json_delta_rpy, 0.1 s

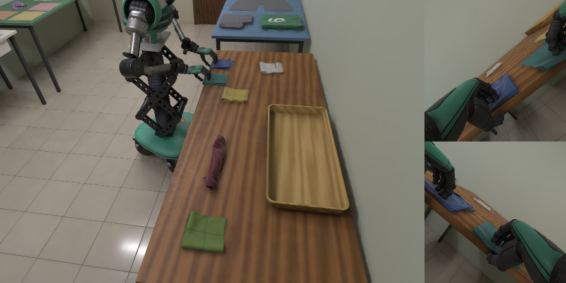R 328 -98 784, 54 10 -84, 82 15 55, 25, tips 15 27 125, 21 67 125, 4 67 125, -13 67 122, -28 69 109. L 339 106 785, 46 -6 -88, -87 13 -47, 32, tips 15 -23 124, 21 -70 125, 4 -70 125, -13 -71 122, -27 -73 110. Base. Camera 609 -1694 1680, -12 74 -66, 99 13 -3

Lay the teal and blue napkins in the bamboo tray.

{"right": {"position": {"x": -0.3, "y": 0.2, "z": -0.3}, "rotation": {"roll": -0.2, "pitch": 1.1, "yaw": 0.0}}, "left": {"position": {"x": -0.4, "y": -0.4, "z": -0.7}, "rotation": {"roll": 0.2, "pitch": 0.5, "yaw": 0.0}}}
